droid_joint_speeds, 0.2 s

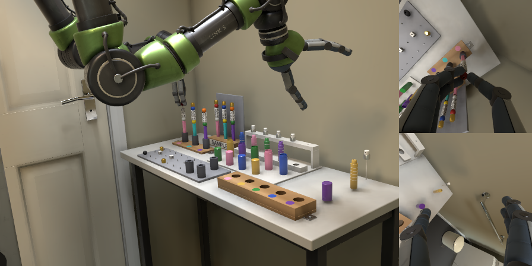R joints 16 2 118 9 -104 13, 578 -348 300, 78 -24 -58, 47 -39 79, 126, tips 0 -75 146, 12 74 147, -12 74 147. L joints 11 21 76 -22 -59 -140, 656 366 167, 9 -2 -100, 71 70 5, 4, tips 0 11 146, 12 -10 146, -12 -11 147. Torso joints 779. Base. Camera -174 -952 416, 55 80 -24, 81 -58 -7

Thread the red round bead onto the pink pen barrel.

[0.00, 0.00, 0.00, 0.00, 0.00, 0.00, 0.00, 0.000, 0.000, 0.000, 0.000, 0.000, 0.000, 0.000, 0.000, 0.000, 0.00, 0.00, -0.05, -0.01, 0.05, 0.02, 1.00, 0.000, 0.000, 0.000, 0.000, 0.000, 0.000, 0.000, 0.000, 0.000, 0.000, 0.000, 0.000, 0.00]
